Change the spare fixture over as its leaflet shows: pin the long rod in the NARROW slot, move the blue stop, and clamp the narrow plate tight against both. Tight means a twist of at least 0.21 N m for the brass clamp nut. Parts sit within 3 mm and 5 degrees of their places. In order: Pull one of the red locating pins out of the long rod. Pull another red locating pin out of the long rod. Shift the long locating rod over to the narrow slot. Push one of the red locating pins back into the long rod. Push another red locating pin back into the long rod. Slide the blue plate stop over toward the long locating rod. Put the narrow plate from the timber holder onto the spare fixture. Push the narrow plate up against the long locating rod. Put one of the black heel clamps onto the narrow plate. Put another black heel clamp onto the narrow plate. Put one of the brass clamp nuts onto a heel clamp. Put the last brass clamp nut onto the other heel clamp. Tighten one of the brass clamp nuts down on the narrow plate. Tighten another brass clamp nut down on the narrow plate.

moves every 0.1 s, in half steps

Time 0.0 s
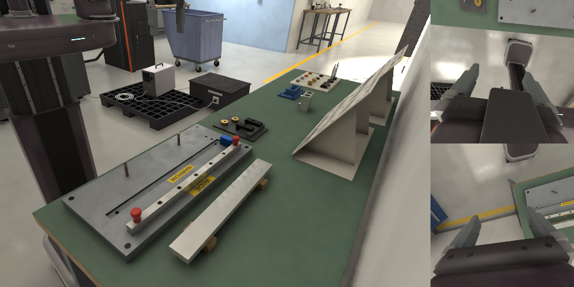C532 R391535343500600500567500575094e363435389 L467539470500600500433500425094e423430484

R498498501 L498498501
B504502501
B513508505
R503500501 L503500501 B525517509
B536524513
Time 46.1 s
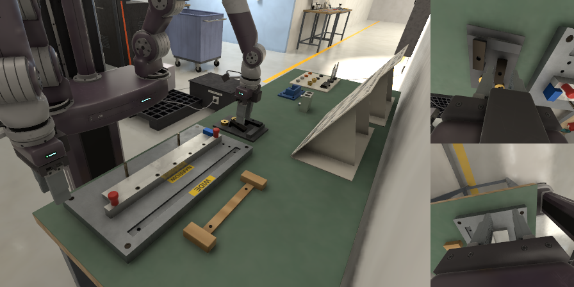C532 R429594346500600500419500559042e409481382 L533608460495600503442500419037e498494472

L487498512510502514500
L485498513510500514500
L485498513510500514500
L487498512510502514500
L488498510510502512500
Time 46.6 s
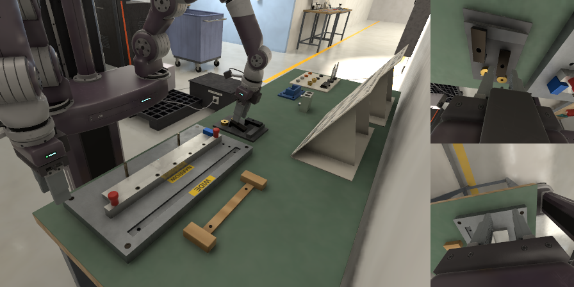C532 R429594346500600500419500559042e409481382 L530608463483598512441500419034e501496471

L491498507507500509500
hold
hold
hold
L499506502500500500495
L497518503
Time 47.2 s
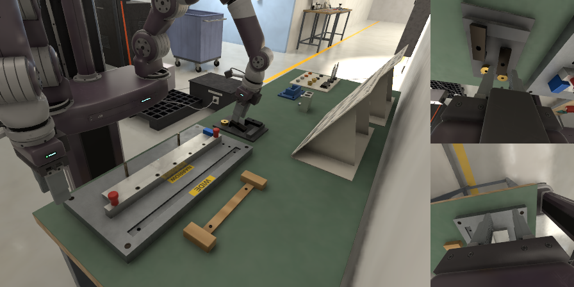C532 R429594346500600500419500559042e409481382 L529608464479597515441500420034e502497470

L499530502
L498536501
L498532501
L498522501
L499510502
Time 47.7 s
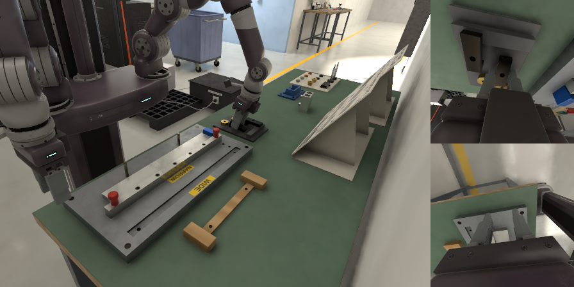C532 R429594346500600500419500559042e409481382 L529616464479597515441500419029e506502469

hold
hold
L498498501500498500471
hold
hold
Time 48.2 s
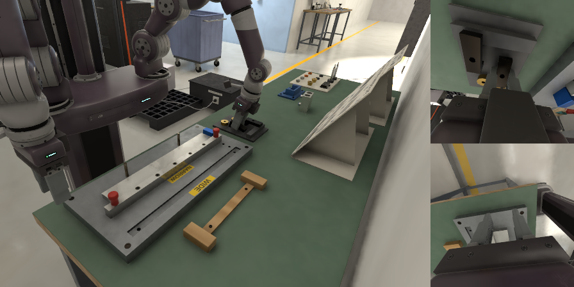C532 R429594346500600500419500559042e409481382 L529617465479597515441500419024e506503469

hold
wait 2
L498480501
L498456501
L498430499
L492412494
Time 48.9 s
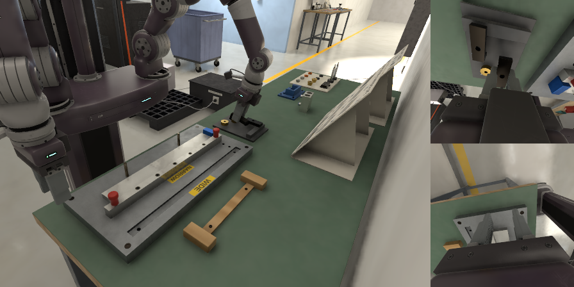C532 R429594346500600500419500559042e409481382 L529609464479597515441500419024e502497470

L469412469499500498500
L442428442497500497500
L419456421496500495500
L410482409495500495500
L407496406495500495500
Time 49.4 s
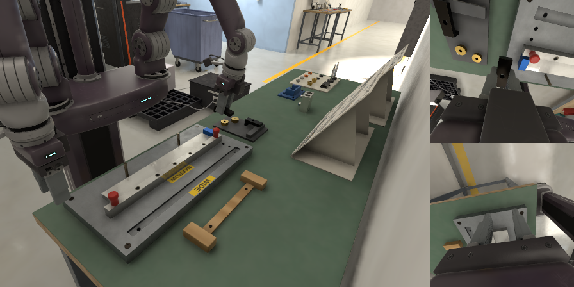C532 R428594346500600500419500559042e409481382 L511594446485598513441501419024e484485466

L407498406493500496500
L407498406493500496500
L407498406493500496500
L405498406493500496500
L407498406492498494500
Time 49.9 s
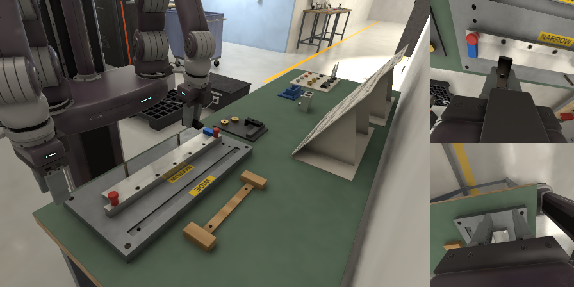C532 R429594346500600500419500559042e409481382 L489594423490599509441501419024e470484456

L406500404492498494500
L406500404493500496500
L404498404493500496500
L405498406493500496500
L407498408493500496500
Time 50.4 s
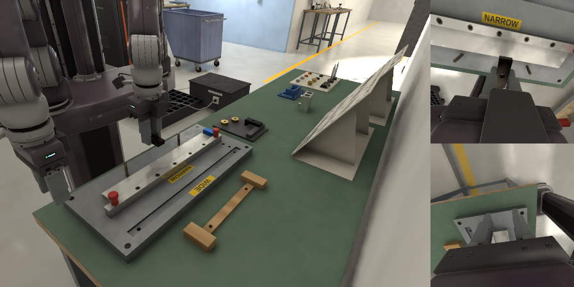C532 R428594346500600500419500559042e409481382 L461594396497600504441501419024e458487444

L413502412495500495500
L436516437495500495500
L461530463
L484536486
L495532497
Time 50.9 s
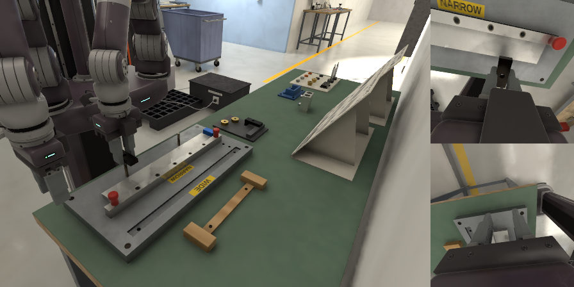C532 R428594346500600500419500559042e409481382 L449600384499600501441501419024e450495434

L499518502
hold
L499498502
hold
hold
L496498507
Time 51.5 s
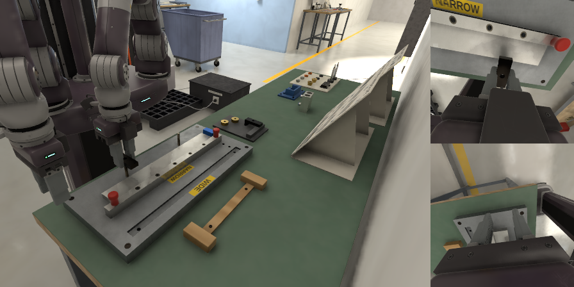C532 R428594346500600500419500559042e409481382 L449602384499600501441500419024e450496433

L493500510
L494502508
L497502505
L499504502
L501506502
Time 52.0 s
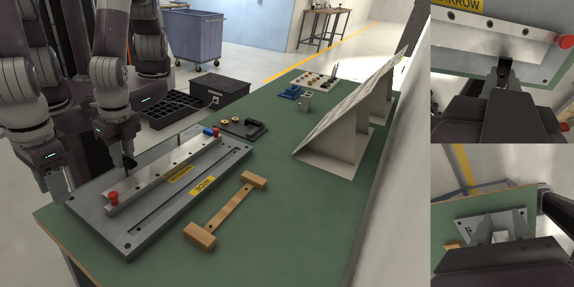C532 R428594346500600500419500559042e409481382 L448604385499600501441501419024e450496433

L501508502
L501508502
L499506502
hold
hold
hold
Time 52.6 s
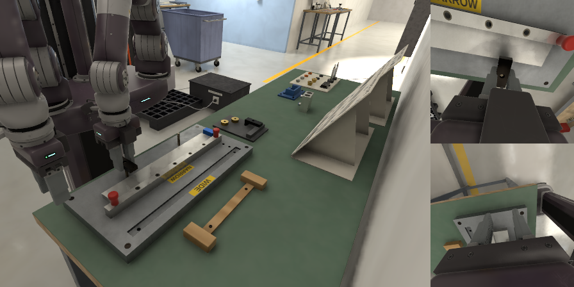C532 R428594346500600500419500559042e409481382 L448606385499600501441500419024e450497432

L501508504
L501518504
L499524502
L499522502
L499514502
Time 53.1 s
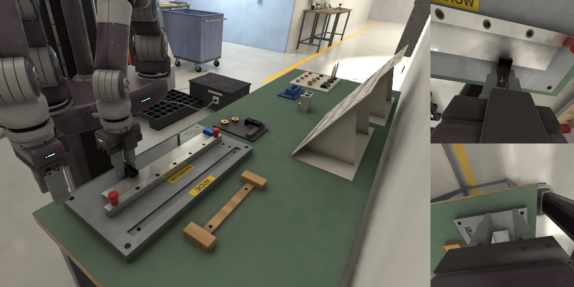C532 R428595346500600500419500559042e409481382 L448611385499600501441501419024e450500430

L501504502498500501512
hold
hold
L499500502
hold
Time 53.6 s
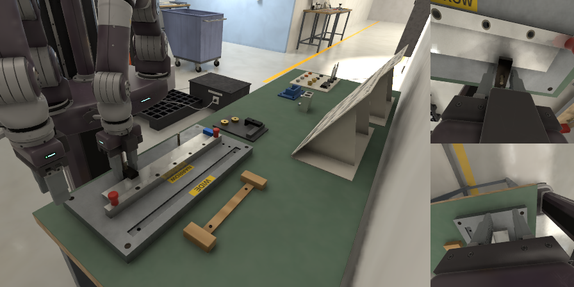C532 R428595346500600500419500559042e409481382 L448611385499600501441500419036e450501429

hold
hold
L501478504
L501456504
L499434502
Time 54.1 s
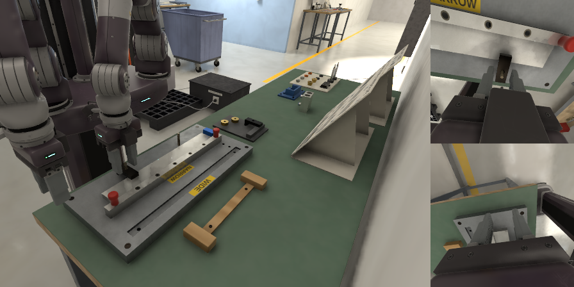C532 R428595346500600500419500559042e409481382 L448605385499600501441500419036e450498431

L502424506
L521440521
L545464541
L570484565
L588496583
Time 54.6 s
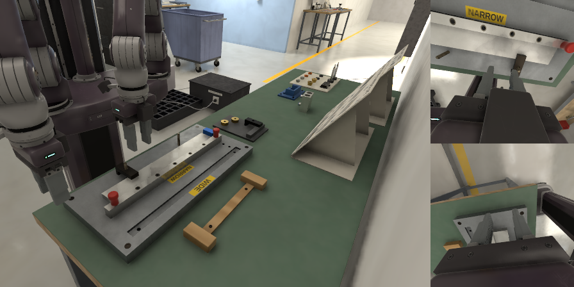C532 R428595346500600500419500559042e409481382 L460595395499600500441499419036e454489442

L596500591501502498500
L596498591501502498500
L599498593
L599500593
L599500593501502498500
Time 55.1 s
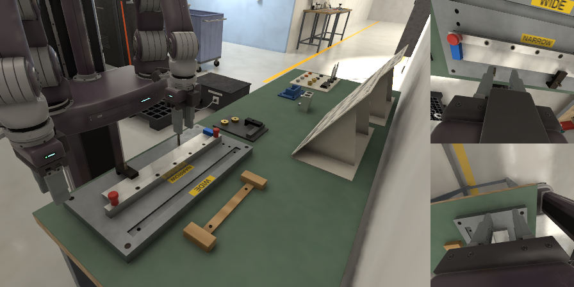C532 R428594346500600500419500559042e409481382 L486595418499600500441499420036e466483456

L596498591
L597500593
L597500593
L599498593503502497500
L599502593
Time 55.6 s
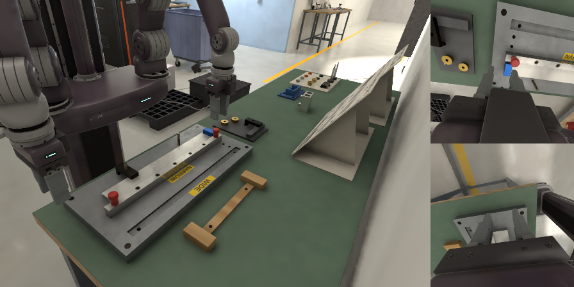C532 R429594346500600500419500559042e409481382 L513594441499600499439499421036e477483467

L599518593
L598536591501502498500
L599550593
L594554590
L578538576
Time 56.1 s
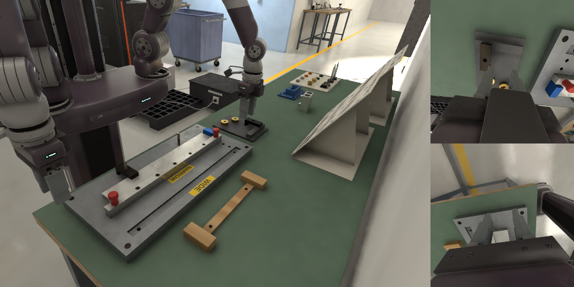C532 R429594346500600500419500559042e409481382 L539605464498600499438498421036e496492475

L555518555
L530504531
hold
hold
hold
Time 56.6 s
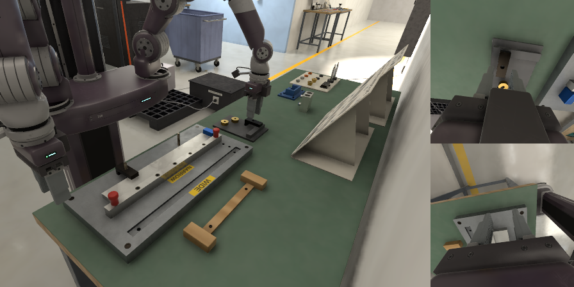C532 R429594346500600500419500559042e409481382 L544607469500600500438500421036e501495478

hold
hold
L500506500500500500497
L500516500
L500528500
L500536500
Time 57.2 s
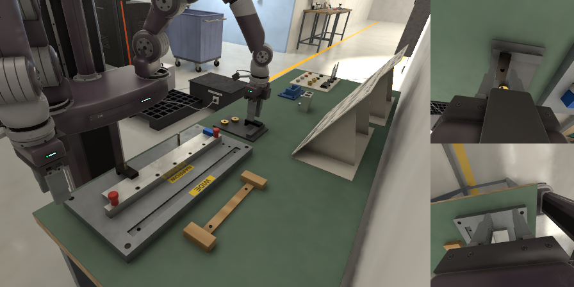C532 R429594346500600500419500559042e409481382 L544610469500600500438500421033e503498478

L498532501
L498520501
L498510501
hold
hold
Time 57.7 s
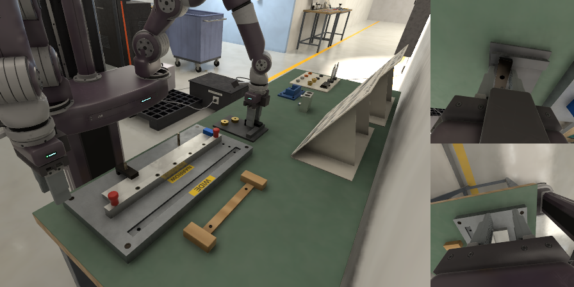C532 R429594346500600500419500559042e409481382 L545616469500600500438500421033e506501477

L498498501500500500467
hold
hold
hold
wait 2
L498476501
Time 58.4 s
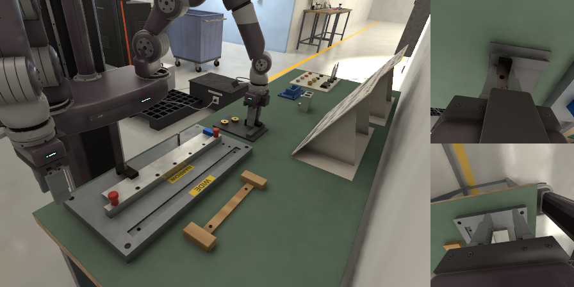C532 R429594346500600500419500559042e409481382 L545616469500600500438500421024e506501477

L498454501
L491428496
L480412489
L449412467500498500500
L415426443
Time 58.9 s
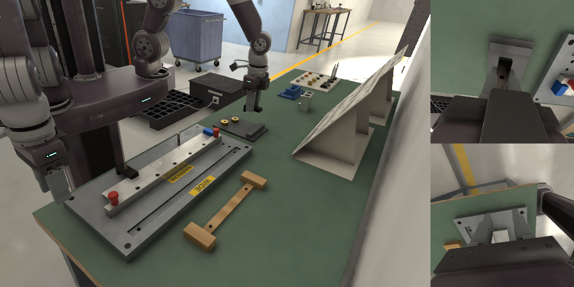C532 R429594346500600500419500559042e409481382 L542600467500600500439500421024e494489477

L396454427
L390480425
L389494423499498502500
Re500502500 L389498423e450480470
L387500424499498504500e453486472
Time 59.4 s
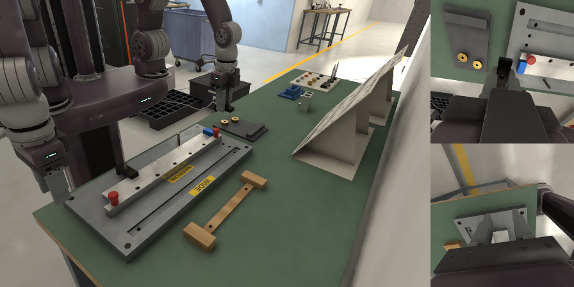C532 R429594346500600500419500559042e409482382 L511592446501600501440502420024e475480471

L388500426e453494474
L388502426499498502500e453498474
L393504429e460500468
L410524440497498503500e480512460
L434542456e495522452
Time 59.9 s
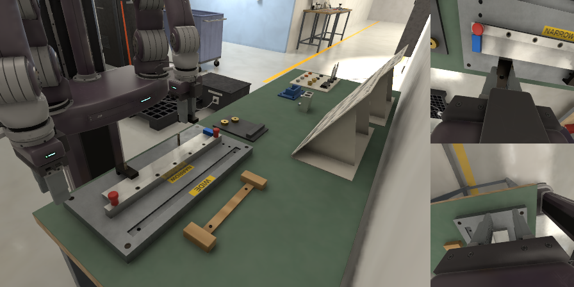C532 R428594346500600500419500559042e409482383 L483594427501600502441502419024e464480462

L464544477e505522457
L488534493
L498520501
hold
hold
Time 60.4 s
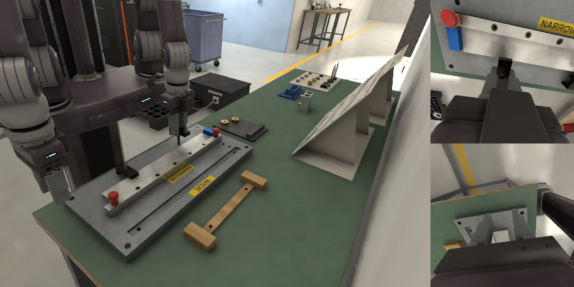C532 R429594346500600500419500559042e409482383 L479602424499600501442500419024e465484455

hold
L497500505
L497504505
L497506505
L499506502
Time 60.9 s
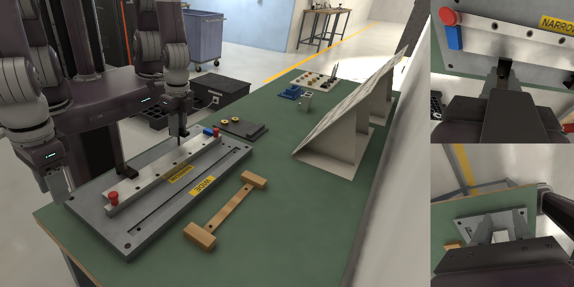C532 R429594346500600500419500559042e409482383 L479603425499600501442500419024e465484454

L499508502
L501510502
hold
L499500502
hold
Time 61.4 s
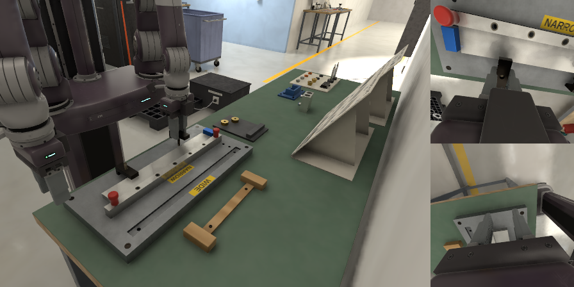C532 R429594346500600500419500559042e409482383 L479605425499600501442500419024e466486453

L499498502
L499500502
L501508502
L499518502
L499524502
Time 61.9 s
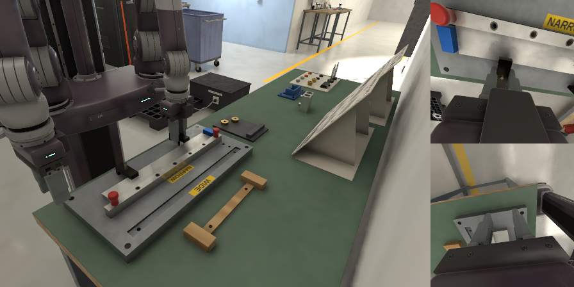C532 R429594346500600500419500559042e409482383 L478608425499600501442500419024e467487451

L499522502
L501514502
L501506502500500500512
L499500502
hold
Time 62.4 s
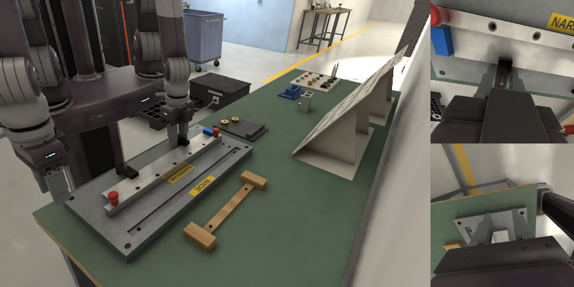C532 R428594346500600500419500559042e409482383 L479611425499600501442500419036e468489448

hold
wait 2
L499480502
L499460502
L501442502
L501436504
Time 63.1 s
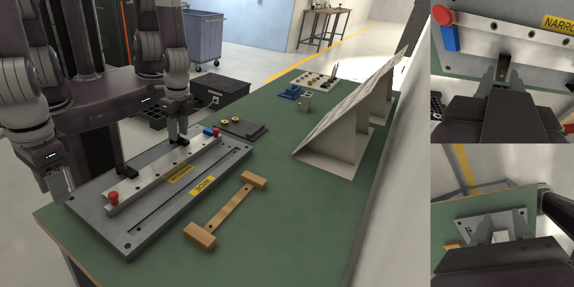C532 R429594346500600500419500559042e409482383 L479604425499600501442500419036e465485454

L502454508500498500500
L510478514500496500500
L534494540500490500500
L557498569500484500503
L571500590500478500500
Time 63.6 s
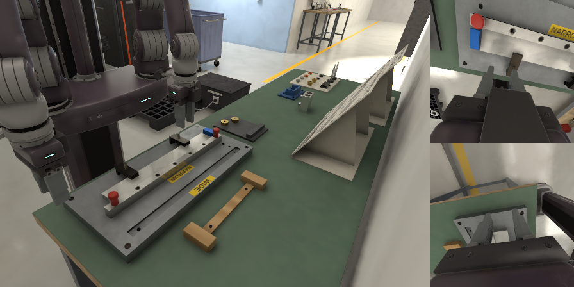C532 R428595346500600500419500559042e409482383 L486598432499600500447499415039e466481463

L580500598502476499500
L582502599501476498500
L580506600501476498500
L580526600503476497500
L578546599503476497503
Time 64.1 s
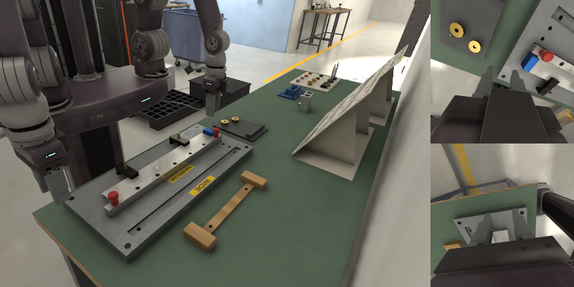C532 R428594346500600500419500559042e409482382 L507600458499600499467498405039e478482474

L564548580503480497500
L543538556503486497500
L521520529
hold
L499500502
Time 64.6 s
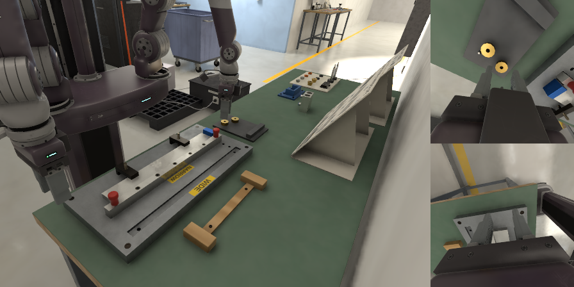C532 R429594346500600500419500559042e409482383 L518608470499600500478500402042e490488478

hold
hold
hold
L501506502500500500495
L501516502
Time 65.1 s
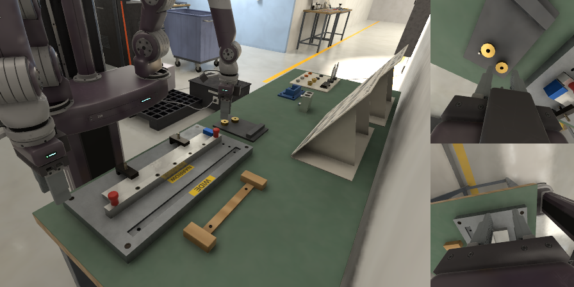C532 R429594346500600500419500559042e409482383 L518609470500600500478500403037e490488478

L499528502
L499534502
L499530502
L499522502
L498510501
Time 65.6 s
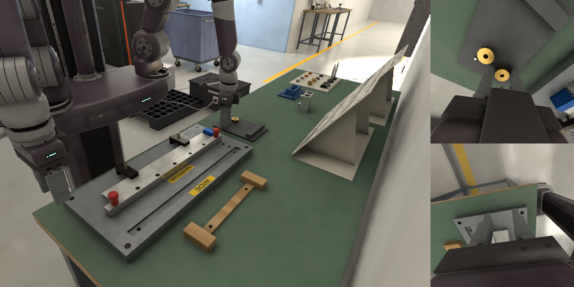C532 R429594346500600500419500559042e409482383 L518616470499600500478500403037e496494477

hold
hold
L499498502500498500463
hold
hold
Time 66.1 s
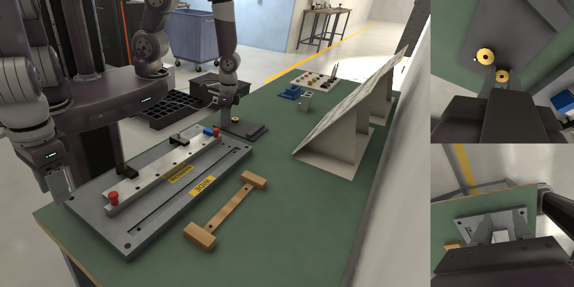C532 R429594346500600500419500559042e409482383 L518617470500600500479500402027e496494476

hold
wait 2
L498480501
L498460501
L495436497500502500500
L488420489
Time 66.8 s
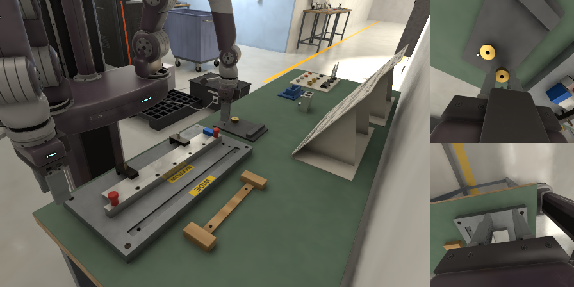C532 R429594346500600500419500559042e409482383 L518610470500600500478500402027e490489478

L468424461500506500500
L445442430500510500500
L429468412498512501500
L423488403499512502500
L420498400499514502500
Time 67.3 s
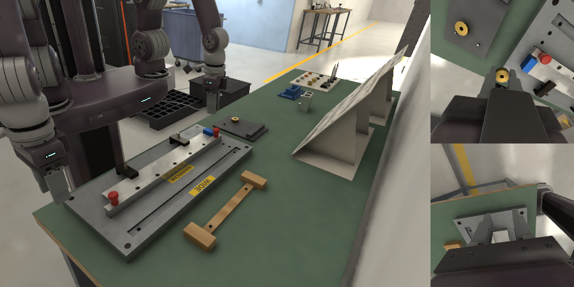C532 R428594346500600500419500559042e409482383 L504597452501600501470502405027e473480472

L420500402497514503500
L420500400497514503500
L420498400497514503500
L418498401497514503500
L418500401497514503500
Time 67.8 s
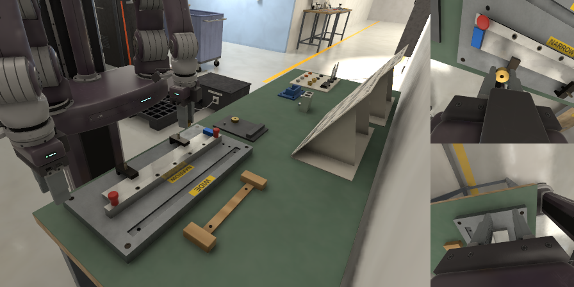C532 R429594346500600500419500559042e409482383 L482597426501600501458502409027e464482460

L420500402497512503500
L420500402497512503500
L420500400499514502500
L420500402499514502500
L420498402497514503500
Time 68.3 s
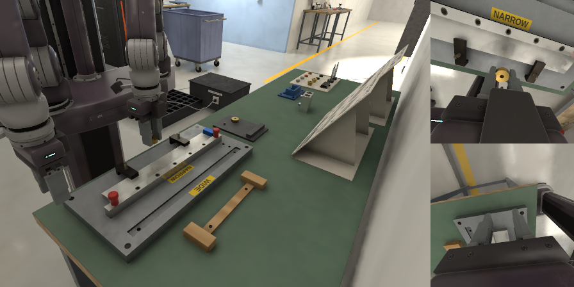C532 R428594346500600500419500559042e409482383 L464597402501600501449502414027e455488444

L424502409497512503500
L446512434498510501500
L468518461498506501500
L485514483
hold
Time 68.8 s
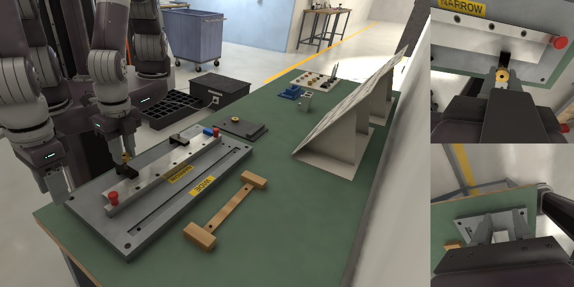C532 R428595346500600500419500559042e409482383 L449600384500600501442501419027e450495434

L499500502
hold
hold
L499500502
L499504504
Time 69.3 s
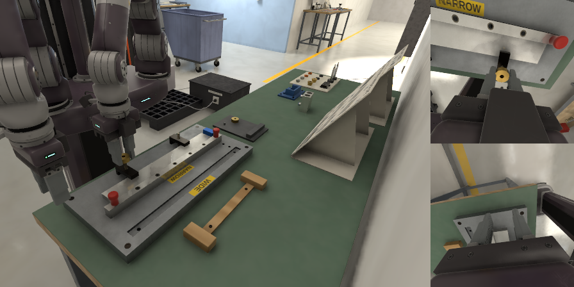C532 R428594346500600500419500559042e409482383 L449601384500600500442500419027e450495434

L499506504
L499506504
L501506502
L501508502
hold
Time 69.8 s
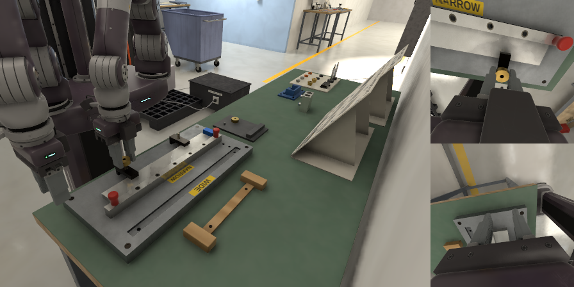C532 R428594346500600500419500559042e409482383 L449603384500600501442501419027e450496433

hold
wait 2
L499506502
L499512502
L499508502
L499502502498500501511
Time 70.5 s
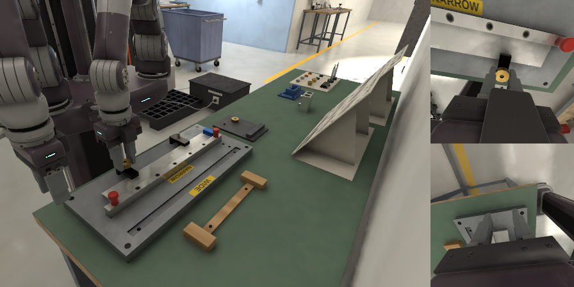C532 R429594346500600500419500559042e409482383 L449605384500600500442500419027e450497432

hold
hold
hold
L501498504
hold
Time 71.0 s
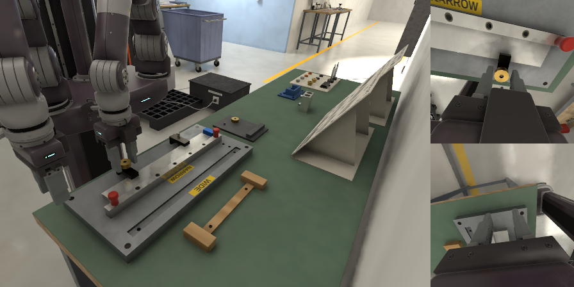C532 R428594346500600500419500559042e409482383 L449605384500600500442500419038e450497432

hold
hold
L499478502
L501460504
L505458509
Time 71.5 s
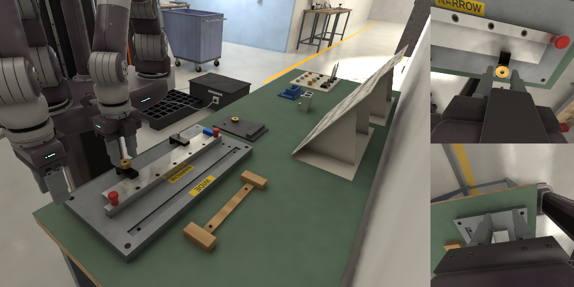C532 R428595346500600500419500559042e409482383 L449600385500600499442500419038e450495435

L514466519500502500500
L538480547502506499500
L563492578502508499500
L577498597500510500500
R502496506500498500500 L584500605500512500500
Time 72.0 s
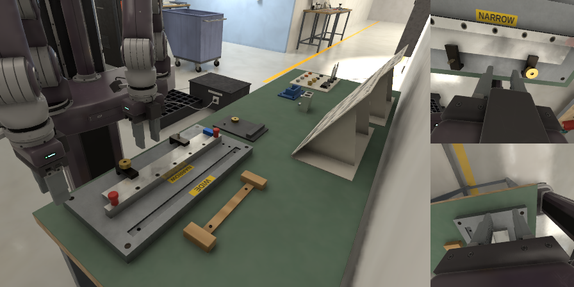C532 R429594346500600500419500559042e409482383 L464597401500600499436499423038e456487445

R510496522500488500500 L584500605502512499500
R522494542498476501500 L586498605502510499500
R536494567498462501500 L586498607502510499500
R547496586500452500500 L584500607501510498500
R549498594502448499500 L584500605501512498500
